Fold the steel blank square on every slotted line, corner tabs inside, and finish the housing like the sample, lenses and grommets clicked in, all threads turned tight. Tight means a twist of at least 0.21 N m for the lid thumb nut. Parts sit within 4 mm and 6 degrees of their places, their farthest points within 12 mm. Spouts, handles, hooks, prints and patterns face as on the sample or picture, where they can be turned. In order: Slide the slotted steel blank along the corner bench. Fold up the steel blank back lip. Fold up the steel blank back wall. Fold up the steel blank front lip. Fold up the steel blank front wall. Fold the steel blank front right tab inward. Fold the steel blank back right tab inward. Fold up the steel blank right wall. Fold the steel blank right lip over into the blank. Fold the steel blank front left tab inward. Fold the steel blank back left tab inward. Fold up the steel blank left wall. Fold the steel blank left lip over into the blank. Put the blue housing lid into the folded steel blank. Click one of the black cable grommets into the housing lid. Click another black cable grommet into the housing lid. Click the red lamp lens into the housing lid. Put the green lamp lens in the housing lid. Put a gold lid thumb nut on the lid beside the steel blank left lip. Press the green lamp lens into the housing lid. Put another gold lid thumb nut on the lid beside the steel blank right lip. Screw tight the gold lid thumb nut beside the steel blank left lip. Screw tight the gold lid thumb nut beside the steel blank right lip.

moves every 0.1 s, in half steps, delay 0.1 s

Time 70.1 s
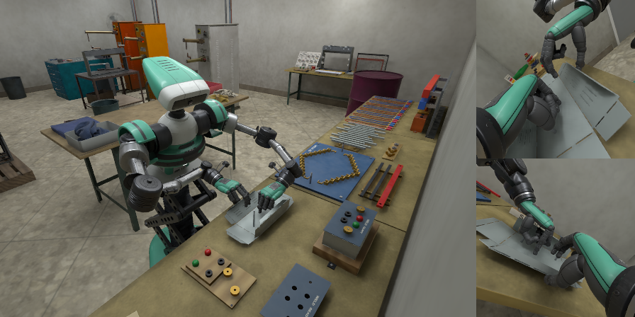C529 R503670463548581466558442443047t514509625i524571625m506570625r490541566l479539560e423626422 L520678462470593480573536559000t521456580i517451625m506456575r490460566l478461560e535641563

R522478479504500505500t502525498
R523480478504500505500t503527497
R525480477503502503500t503528496 Li500502499
R526484475t503529496
R526486475t504530495
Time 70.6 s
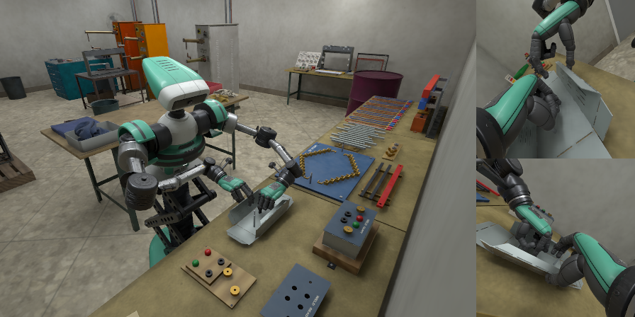C529 R507666460545584469561446442042t513514625i524571625m506570625r490541566l479539560e421624421 L520678461471593480573536559000t521456580i517450625m506456575r490460566l478461560e535641563

R520492481t504530494 Li500501500
Rt505528493e500490497 Li500504499
R511496488t505527493
Rt505526493
R509494489500500497500
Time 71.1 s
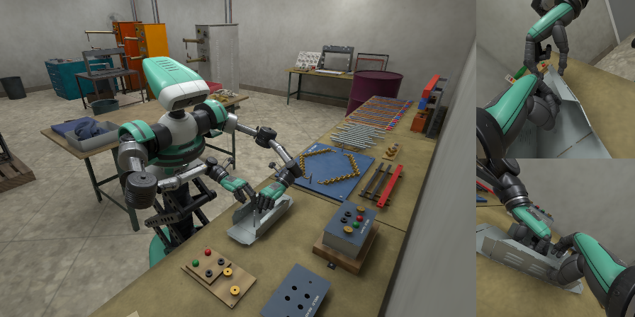C529 R508665458544584469561446441034t514522625i524571625m506570625r490541566l479539560e421622421 L520679461470593480573536559000t521456580i517451625m506456575r490460566l478461560e536641563

hold
Rt504525493 Li500504499
Rt504525493
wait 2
R512494490499502498500 Li501505498
R515494487
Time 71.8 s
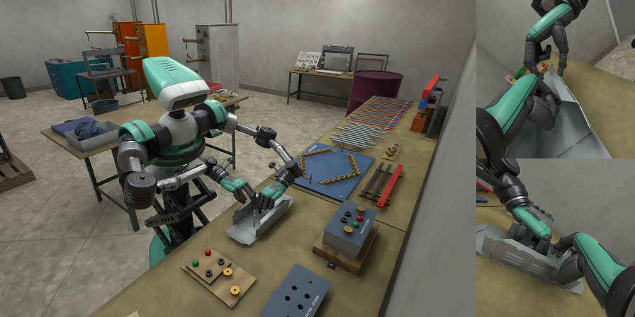C529 R508665458545584469561446442033t515523624i524571625m506570625r490541566l479539560e421622420 L520678461471593480573536559000t521456580i517451625m506456575r490460566l478461560e536641563

R515492487t505525493
R515492487
Li501504499
hold
Li501506498
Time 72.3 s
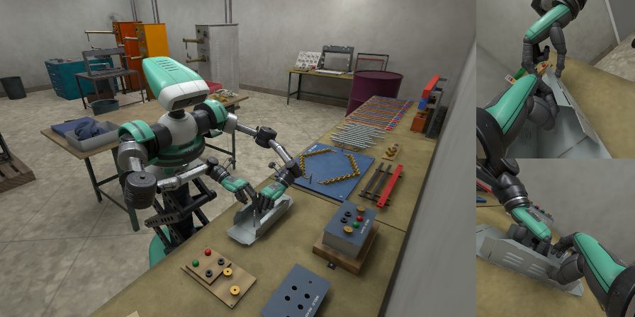C529 R509665457544584469561447441032t515524624i524571625m506570625r490541566l479539560e421622420 L520678461471593480573536559000t521456580i517451625m506456575r490460566l478461560e536641563

hold
R509496489
Rt504522493 Li501505498
hold
Rt504521494 Li501505498
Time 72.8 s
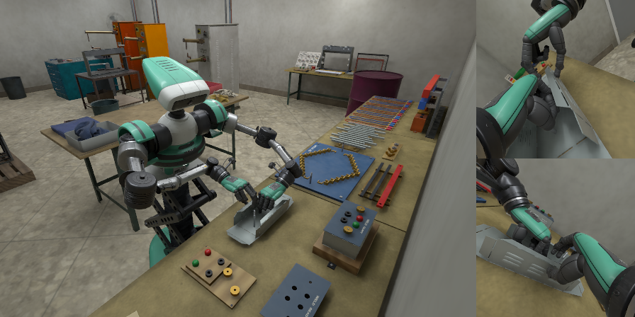C529 R510665457544584469561447441030t516526624i524571625m506570625r490541566l479539560e421622420 L520679461471593480573536559000t521456580i517452624m506456575r490460566l478461560e536641563

Rt503520494
Rt503519494 Li501505498
Rt503518495
hold
Rt502517495
hold
R509496492t502516495 Li501504498
Rt502516496
hold
Rt502515496
R505498493
R489496499499498498500 Li501503498
R467496498t501514497
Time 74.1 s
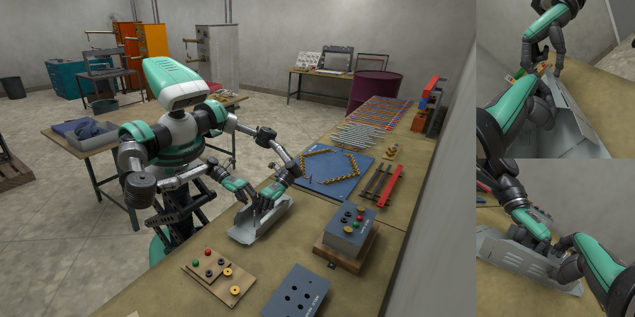C529 R510665457545584469561446441030t516526624i524571625m506570625r490541566l479539560e421622420 L520679461471593480573536559000t521456580i517453624m506456575r490460566l478461560e535641563

R450496474499504498500t500509498e452492483
R440500446497512497500t499498501e434492480 L499530506i500503498
R440506425498522494500t498488503e431498482 L498508504i500502499
R448518419498528494500t498486503e440508487 L498482504504500499500
R469530438497524497500e466514494 L500456500i500501499
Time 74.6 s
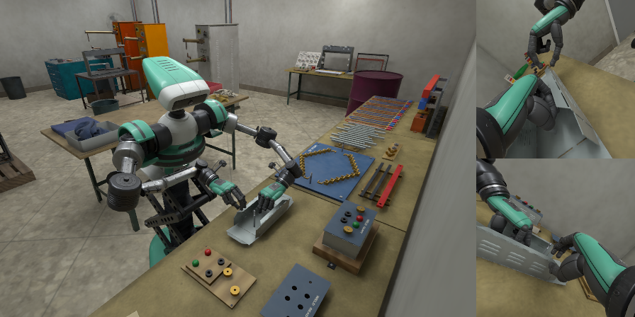C529 R497664448545582464554443438022t516534622i524571625m506570625r490541566l479539560e408621416 L520678461471594481573535559000t521456580i517453624m506456575r490460566l478461560e536641563

R486536465497514497500t500495501e490516501 L502432499500498500500i499497501
R497526487499506498500 L500428500
R499512496 L499432498500496500500i499496501
R502502499 L501438494501490502500i500498501
L502448493503482503500e507474512
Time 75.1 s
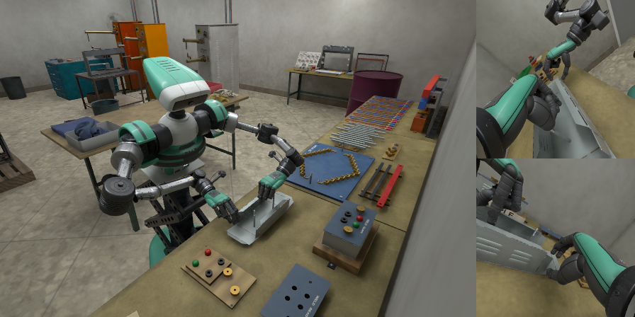C529 R492670438542581458546441433032t515524625i524571625m506570625r490541566l479539560e403624416 L520664461471594481572534561000t521456580i518454624m506456575r490460566l478461560e538635563

L502466490504472505500
L505482491502464506500
L505492488502462506500
L505494488504462507500
L505494488504462507500
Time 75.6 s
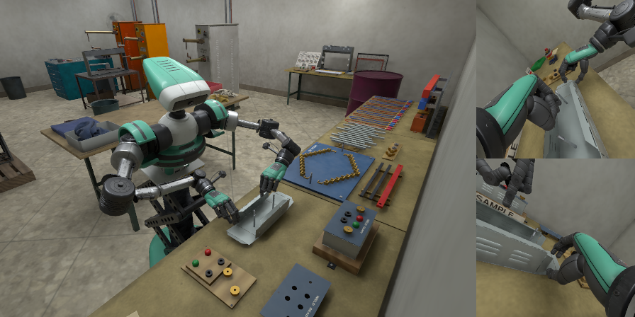C529 R492670438542581458546441433032t515524625i524571625m506570625r490541566l479539560e403624416 L521655458473593477553534578000t521456580i518452625m506456575r490460566l478461560e539631569

L505494488502462506500
L505494488504462505500
L504494489505464506500e503476513
L504494489504464507500e503472513
L504494489504462507500e502476509
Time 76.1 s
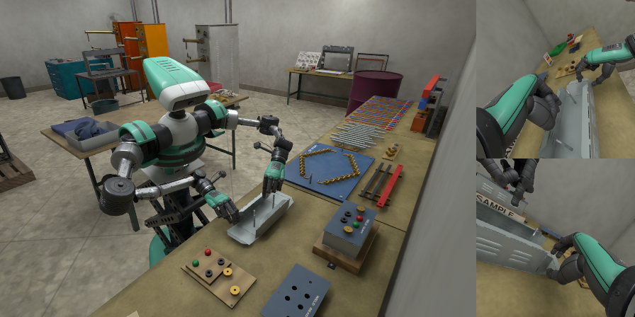C529 R492670438542581458546441433032t515524625i524571625m506570625r490541566l479539560e403624416 L522654455477593472521533592000t521456580i518452625m506456575r490460566l478461560e540627573

L505494488504462507500e503480503
L505492488505462506500
L504494486505462506500
L503492487504462505500
L503494487502462506500
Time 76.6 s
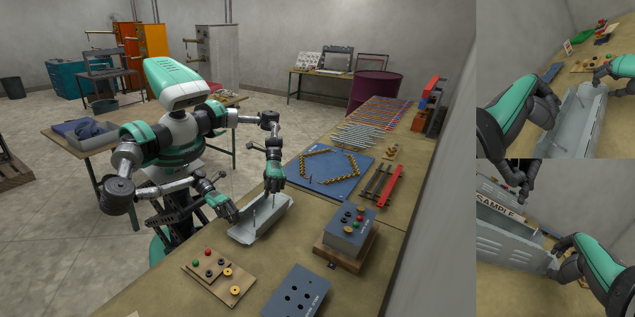C529 R492670438542581458546442433032t515524625i524571625m506570625r490541566l479539560e403624416 L524652451482593469487529595000t521456580i518452625m506456575r490460566l478461560e540621574

L504492486504460507500
L504494486504460507500
L505494488505462506500
L504494486505462506500
L504492486505462506500
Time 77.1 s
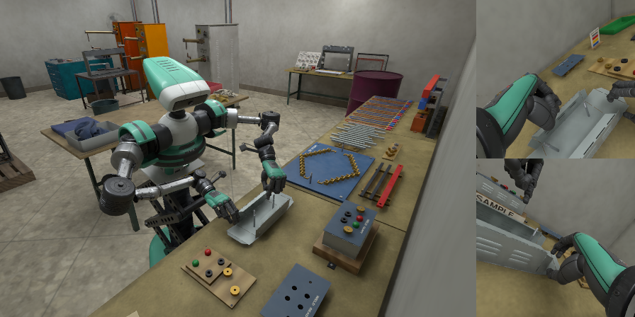C529 R492670438542581458546442433032t515524625i524571625m506570625r490541566l479539560e403624416 L525651448488594467454524585000t521456580i518452625m506456575r490460566l478461560e540621568

L504494489504464505500
L504494489504468505500e496490464
L502496490504474505500e496488467
L501496494503482503500
L500500497501490502500
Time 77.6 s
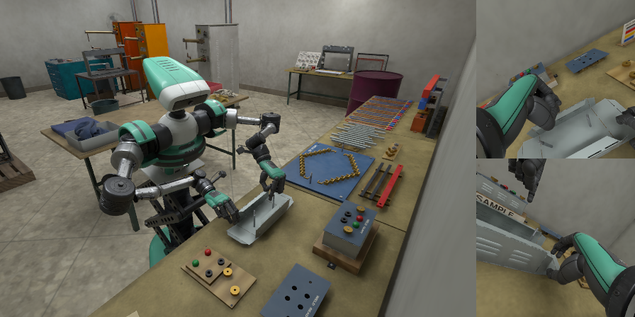C529 R492670438542581458546441433032t515524625i524571625m506570625r490541566l479539560e403624416 L527649445494594467429519568000t521456580i518452625m506456575r490460566l478461560e539619559

hold
hold
hold
Lt500500502i499497501
Lt499502518i499485504m499499510r500501505l500500501
Lt496519538i500465504m498487533r499498526l501503514
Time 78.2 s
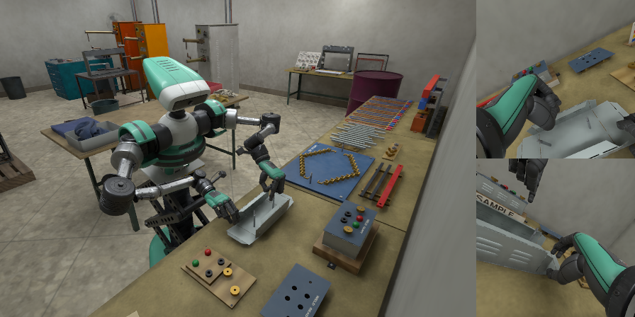C529 R492670438542581458546442433032t515524625i524571625m506570625r490541566l479539560e403624416 L527649444494594468426518565000t521456582i517450625m506456575r490460567l478461560e539619557

Lt495542540i501456501m498457547r498471550l499490539
Lt495551523i504460497m499443537r498443547l494457546
Lt498533506i504477497m500452515r499444525l493437526
Lt499516497i503487496m500478501r499462504l497451503
Lt500507498i501494498m500492499r500484498
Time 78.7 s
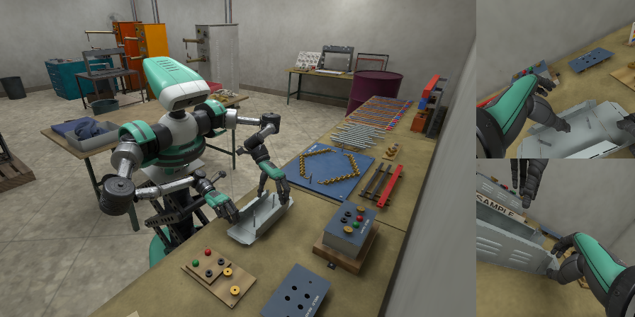C529 R492670438542581458546442433032t515524625i524571625m506570625r490541566l479539560e403624416 L527649444494594468426518565093t515506625i520399626m504398626r488405623l472412609e539619557

Lr500492499l500491496
Li500499500l499494497
hold
hold
L495516497
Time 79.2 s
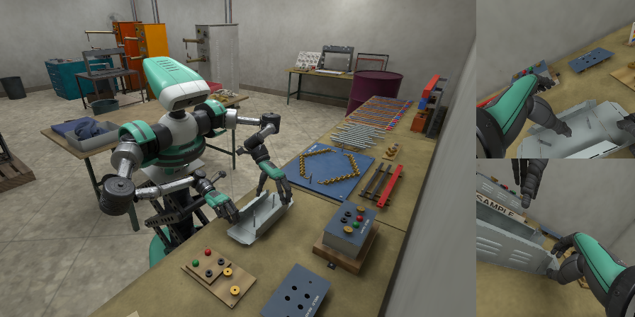C529 R492670438542581458546442433032t515524625i524571625m506570625r490541566l479539560e403624416 L527649444494594468426518565096t515512623i521394624m504394626r488393622l472396602e539619557

L491540492
L492556491
L495562494
L497562497
L499562498e497520500
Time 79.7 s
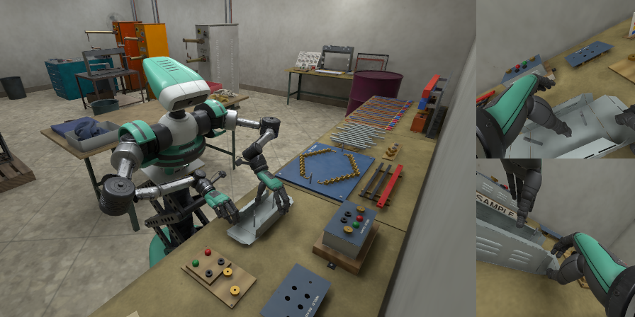C529 R492670438542581458546442433032t515524625i524571625m506570625r490541566l479539560e403624416 L525661443494594468426518565096t515512623i521394624m504394626r488393622l472396602e539624556

L500558500
L501552502
L501540502
L500526500
L497516500
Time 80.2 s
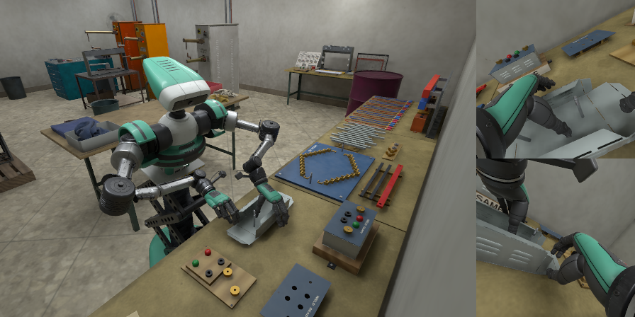C529 R492670438542581458546442433032t515524625i524571625m506570625r490541566l479539560e403624416 L525674442494594468426518565096t515512623i521394624m504394626r488393622l472396602e538630556

L498512501
L500510500
L501512502
L500516500
L500520500t499499500
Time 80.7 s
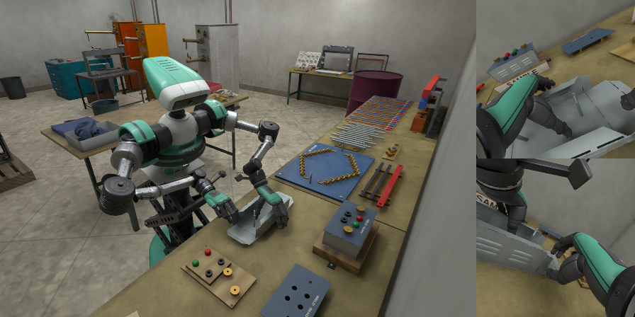C529 R492670438542581458546441433032t515524625i524571625m506570625r490541566l479539560e403624416 L525676442494594467426518565096t516513623i521394624m504394626r488393622l472396602e537631556

hold
hold
Lt498497501
L498518501
Lt497497501
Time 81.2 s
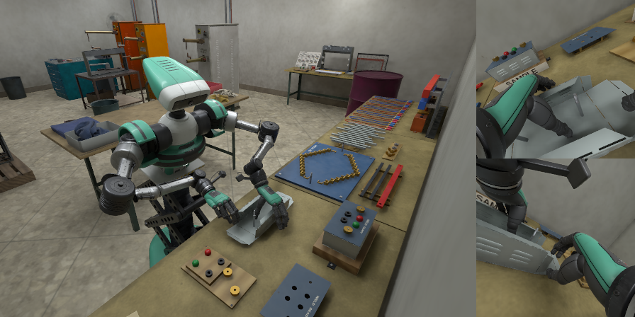C529 R492670439542581458546441433032t515524625i524571625m506570625r490541566l479539560e404624416 L525676442492595468426516566096t516514623i521394624m504394626r488393622l472396602e537631556

Lt497497501
hold
Lt497496501
Lt496496501
hold
hold
Lt496496501
hold
hold
Lt496496501
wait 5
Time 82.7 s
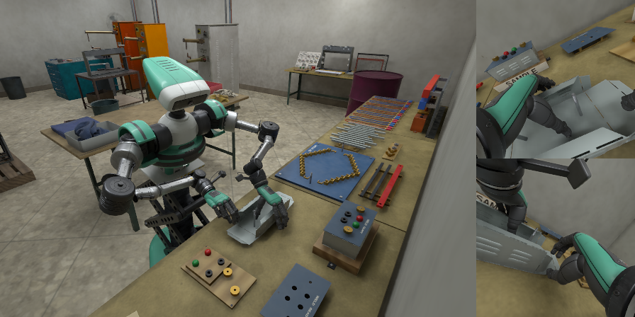C529 R492670439542581458546441433032t515524625i524571625m506570625r490541566l479539560e403624416 L525676442492595468426516565096t515512623i521394624m504394626r488393622l472396602e537631556

Lt497496501
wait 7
Lt498497501
hold
hold
hold
hold
hold
Lt498498500
Lt499498500
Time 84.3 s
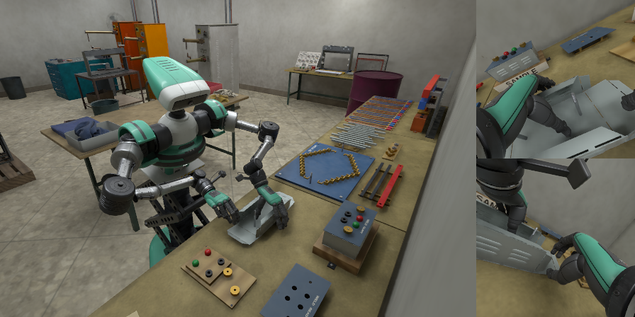C529 R492670439542581458546441433032t515524625i524571625m506570625r490541566l479539560e403624416 L525676442493595468426516565096t515511623i521394624m504394626r488393622l472396602e537631556

hold
Lt498499500
Lt498501500
hold
Lt498502499
Lt498500499
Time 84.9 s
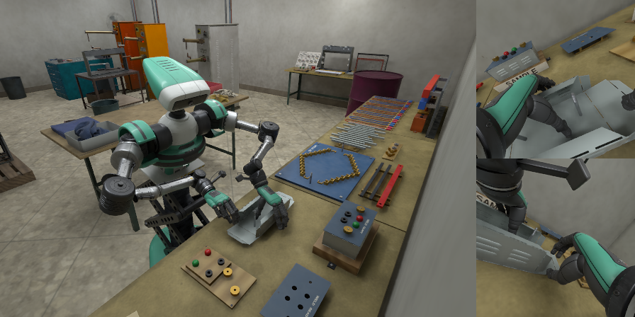C529 R492670438542581458546441433032t515524625i524571625m506570625r490541566l479539560e403624416 L525676442493595468426516565096t515513622i521394624m504394626r488393622l472396602e537631556

L498516501t498501499
L498518501t497503499
L498522501t497505498
R507500496 L497526503t497504498
R513500494 L497530503
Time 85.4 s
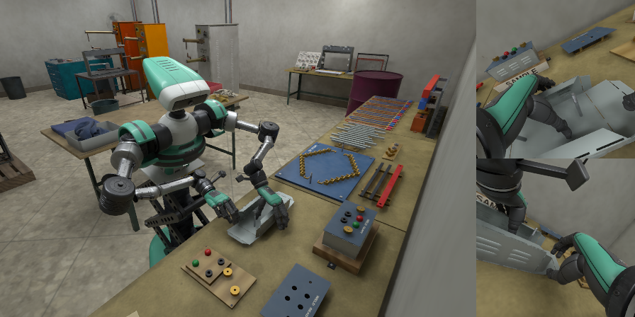C529 R492670438542581458546441433032t515524625i524571625m506570625r490541566l479539560e403624416 L526677442493594468426517565096t516514622i521394624m504394626r488393622l472396602e537631556

R518500493 L497528503t496502499
R518498493 Lt495502499
R518498493500494500500t501500500
R518500493500488500500
R519502492499486498500t505504499 Lt494502499
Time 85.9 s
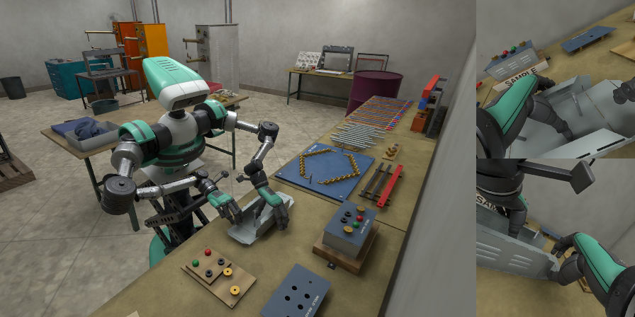C529 R495670437542581459547442434036t511520625i524571625m506570625r490541566l479539560e404623416 L526677442492595468426516565096t516517620i521394624m504394626r488393622l472396602e537632556

R522504492499484498500t506506499
R524504491500484500500t507507499 Lt495501499
R523504494500486500500t508508500
R522502495500486497500t508508500
R523502496500486497500t508509500 Lt493501499
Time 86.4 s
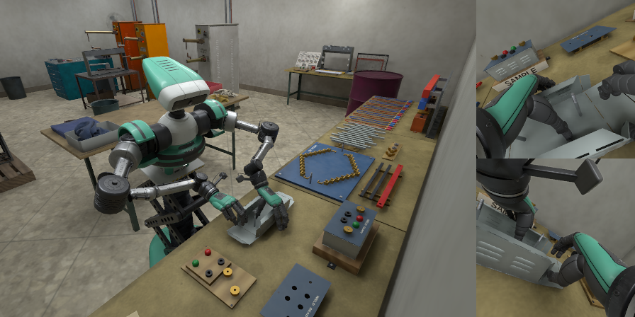C529 R500670436547581465556442440036t512520624i524571625m506570625r490541566l479539560e400622415 L525677442492595469426515565096t515517620i521394624m504394626r488393622l472396602e537632556

R523502499500486497500e496490498 Lt492501499
R521500503500486500500t509506499 Lt493501500
Rt509504500
Rt509503500 Lt495499499
R505500503t509502500 Lt495497500
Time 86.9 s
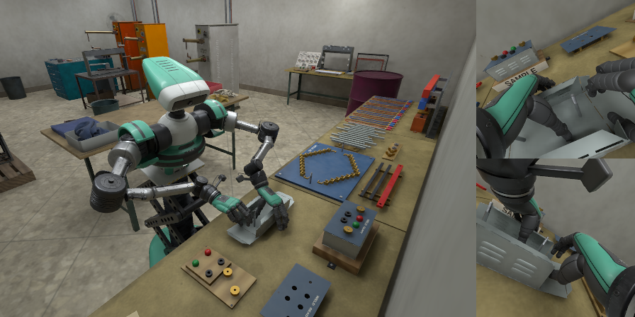C529 R503670436551581470562442447030t513526624i524571625m506570625r490541566l479539560e398620415 L525677442492595469426515565096t514519620i521394624m504394626r488393622l472396602e537631556

R503500500t509502500 Lt493496500
R488496489 Lt494496500
R475490476t508498500i500503500m500503500 Lt497496501
R475470464502498499500t504490500i500508500m500509500 Lt495495501
R487458456502492499500t496489500i500508500 Lt497495501
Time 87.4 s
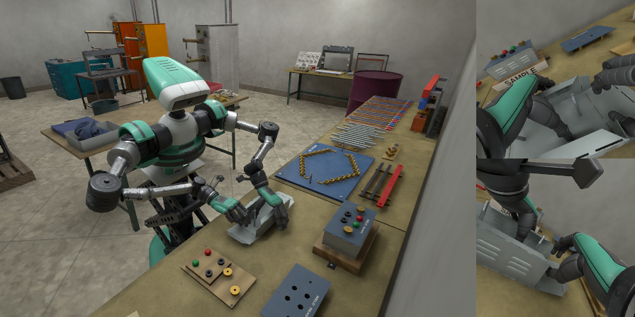C529 R501670434551581470562442447030t522526624i524571625m506571625r490541566l479539560e393620415 L525677442491595469426515565096t515518620i521394624m504394626r488393622l472396602e537631556

R515466459500480500500t493492500 Lt496494502
R537486464500468500500t494496500e473480502 Lt497493502
R548496467500464500500 Lt501493502
R551500471500462500500 Lt501492503
R551500471500462500500 Lt497491503
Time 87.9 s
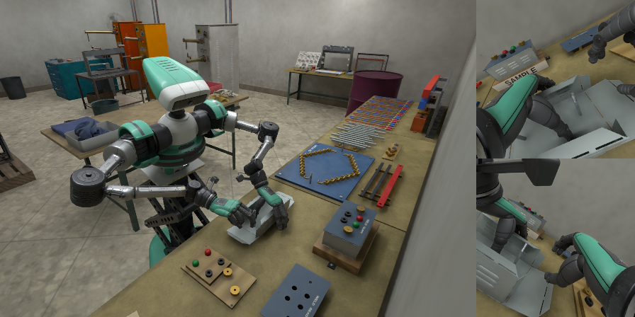C529 R505663424556581481571441461050t516515624i524579625m506579625r490541566l479539560e384615415 L525677442491595469426515566096t516517620i521394624m504394626r488393622l472396602e537631556

R551500471500462500500 Lt496490503
R552502472502462499500 Lt496489503
R549508477502464499500 Lt497488504
R542526491500474500500
R531538503500486500500 Lt496488503
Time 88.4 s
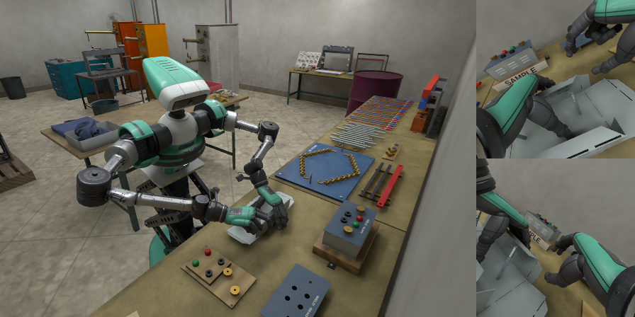C529 R518663418560580501580441486050t516515624i524579625m506579625r490541566l479539560e390615415 L525677443491595469426514566096t515516621i521394624m504394626r488393622l472396602e537631556

R518528506 Lt498487503
L500530500t498486504
Lt498485504
Lt499485504
Lt499485504
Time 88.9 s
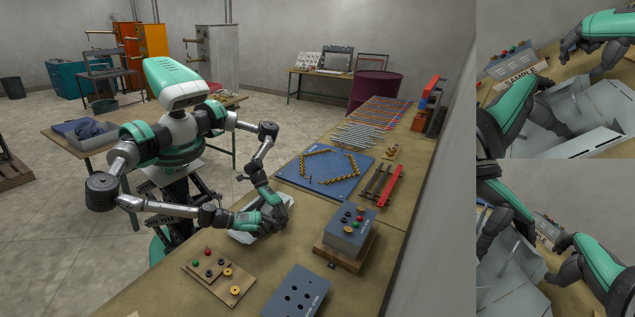C529 R522667419560580505580441491050t516515624i524579625m506579625r490541566l479539560e394620415 L525677443491595470426514566096t515515622i521394624m504394626r488393622l472396602e537631556

Lt499484504
hold
Lt499483504
hold
Lt499483504
Lt499482504
hold
R503504495 Lt499482504
R506506492 Lt499482504
Lt499481504
R505506496
hold
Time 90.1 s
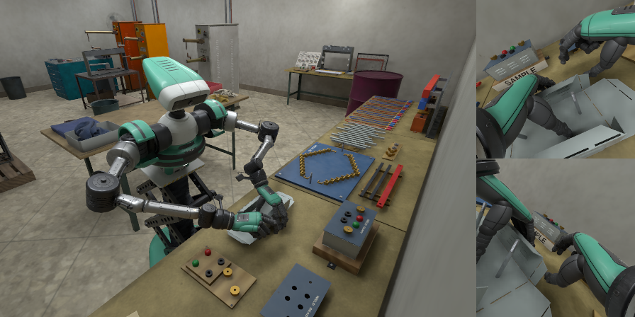C529 R522668419560580504580441491050t516515624i524579625m506579625r490541566l479539560e394620415 L525677443491595470426514566096t515514622i521394624m504394626r488393622l472396602e537631556

Lt500480504
R502502499
R501502504 Lt499481504
R501504510 Lt499482504
R503504513 Lt499483504
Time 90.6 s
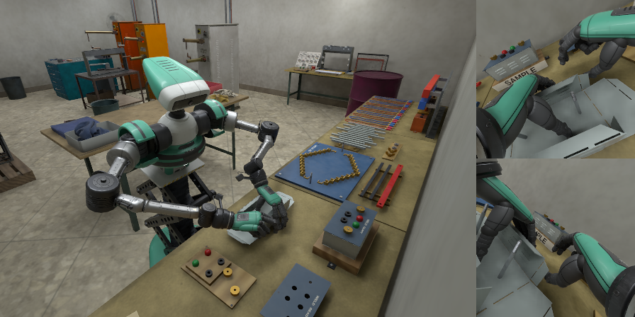C529 R522668420560580505580441491050t516515624i524579625m506579625r490541566l479539560e394620415 L525676443491595470427514566096t515514622i521394624m504394626r488393622l472396602e537631556

R502504514 Lt499484504
R500502516
R498504517 Lt499484504
R498504520 Lt499484504
R498502523501504502500t507498500
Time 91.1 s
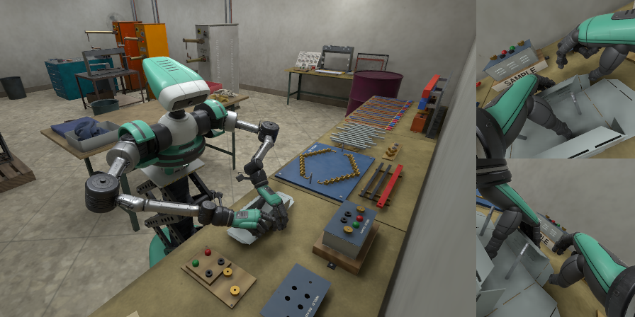C529 R521668423560580504580441491048t509516624i524579625m506579625r490541566l479539560e393620415 L525677443491595470426514566096t515515622i521394624m504394626r488393622l472396602e537631556

R500502518501512502500t510497501e504490499 Lt499483504
R500504513503522500500t512497501e507490499
R502504509503530500500t514498501e511498501
R502504509503534500500t514498501e517502502
R503504510501536502500t514499501
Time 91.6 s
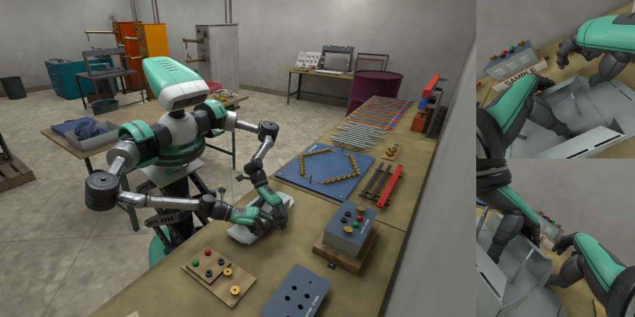C529 R520668424559580494578441478051t511514624i524579625m506579625r490541566l479539560e394619415 L525677443491595470426514566096t515515622i521394624m504394626r488393622l472396602e537631556

R502506509501536502500t513500500 Lt500484504
R504506507502530499500t512500500
R505506506502522499500 Lt499485503
R506504508
Lt499486503
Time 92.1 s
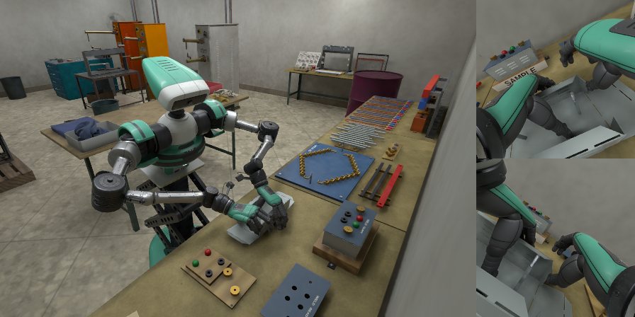C529 R520668424556580480570441459051t514514624i524579625m506579625r490541566l479539560e399620415 L525676443491595470426514566096t514515622i521394624m504394626r488393622l472396602e537631556

Rt512500500 Lt499486503
R505504506 Lt499488503
R496502493503504500500 Lt499489503
R486498477503506500500t507502500i500498500m500497500 Lt499490502
R477496472500498500500t500505500i500495500m500495500 Lt498490502
R473496473499486498500t494505500m500495500e452490498
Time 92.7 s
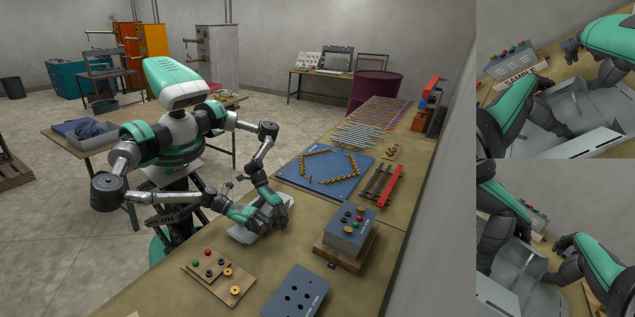C529 R518667421555581479569441458048t521515624i524578625m506578625r490541566l479539560e397620415 L525677443491595470426514566096t516515622i521394624m504394626r488393622l472396602e537631556

R472498482497476500500t495504500i500496500m500495500
R474500491496470498500t497504500i500496500
R473502496496466498500t499505499i500498500m500497499r500500499 Lt497492501
R473500496497464500500t501521495i499490498m500490497r500500497l500501498
R473500496497464500500t500503500i500499500m500498500r500499500l501500500
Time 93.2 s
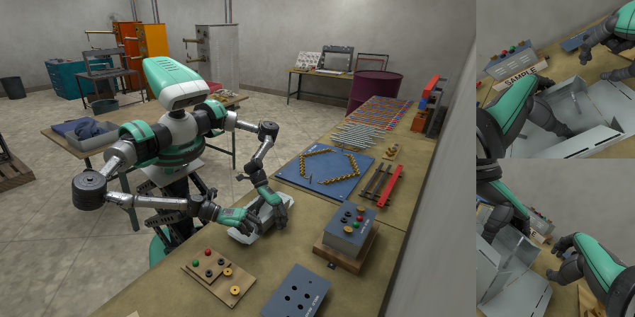C529 R510666420560579490576439478033t515524624i524572625m506571625r490541566l479539560e384619416 L525676443491595470426514566096t515514622i521394624m504394626r488393622l472396602e537631556

R475500495496464498500t501513497i499493499m500494499r500500499l501500499
R475502495497466500500t499490502i501504501m500505501r500500501l500500501
R473500496497466500500m500505501
R475500495497466500500 Lt498492501
R475504495497466500500
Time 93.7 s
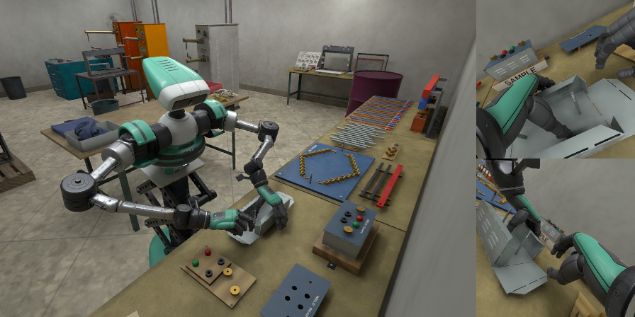C529 R502665420561579506579438505031t515525624i524570625m506571625r490540566l478539559e374622418 L525676443491595470426514566096t515515622i521394624m504394626r488393622l472396602e537631556

R478512490499474498500
R481522487499482498500
R491518489
hold
R503504497
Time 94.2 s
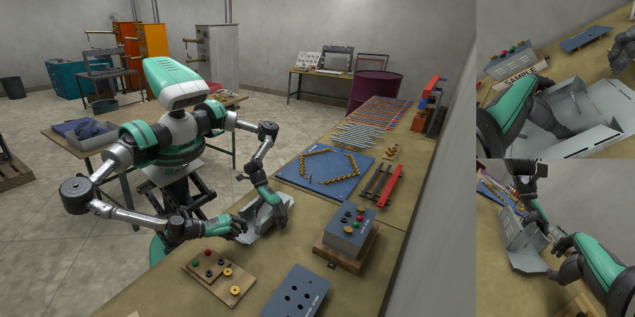C529 R497668419560578515576438520034t515523624i524571625m506571625r490540566l478539559e371626419 L525676443491595470427514566096t515515621i521394624m504394626r488393622l472396602e537631556

hold
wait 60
R503518497
R504532499
R508536504
R512528505
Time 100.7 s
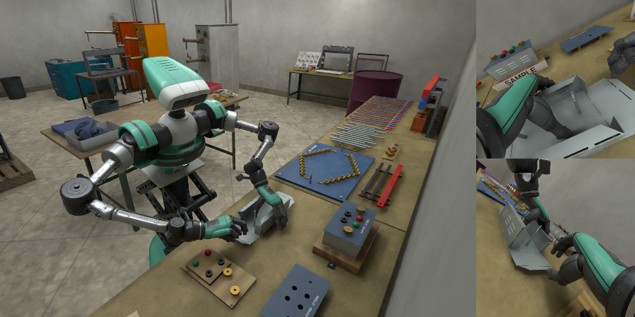C529 R497671419560578515576438520034t515523624i524571625m506571625r490540566l478539559e372627419 L525676443491595470426514566096t515515621i521394624m504394626r488393622l472396602e537631556

R515514511
R517500514
R516488513
R515482511
R516476513t503506500
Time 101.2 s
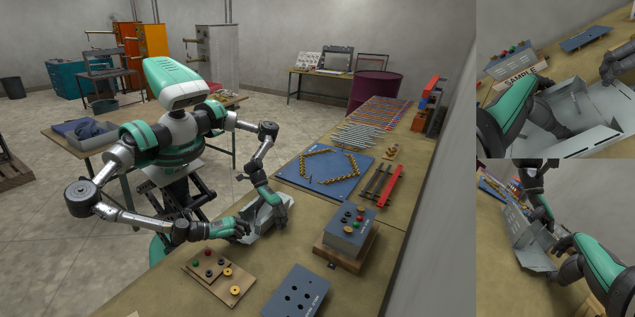C529 R500673422560579515576438520039t513518624i524571625m506571625r490540566l478539559e374629419 L525676443491595470427514566096t515515621i521394624m504394626r488393622l472396602e537631556

R516474516501502502500t504510499
R517474517t506514499
R519476520500502503500t508517499
R522478523501502504500t509519499
R524478522501504504500t509520498
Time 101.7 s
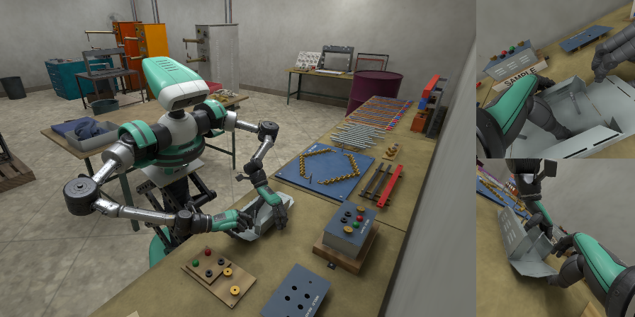C529 R502668425559579514577439519044t510513624i524571625m506571625r490540566l478539559e376624418 L524676443491595470427514566096t514515621i521394624m504394626r488393622l472396602e537631556

R524480522501504504500t509519498
R525482524499504506500t509519497
R525486524499504506500t509519497
R526490525501504504500
R526494525501504502500t508517497
